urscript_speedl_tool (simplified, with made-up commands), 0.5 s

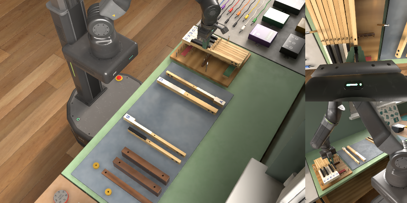R 248 1164 1116, 3 100 -2, -58 0 -81, 10. Base. Camera 1258, -1 83 56, 100 1 0

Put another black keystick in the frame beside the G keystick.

speedl(in_tool([0.000, 0.000, 0.025, 0.00, 0.00, 0.00]), a=5)
rq_move(255)
set_base([0.000, 0.000, 0.000])
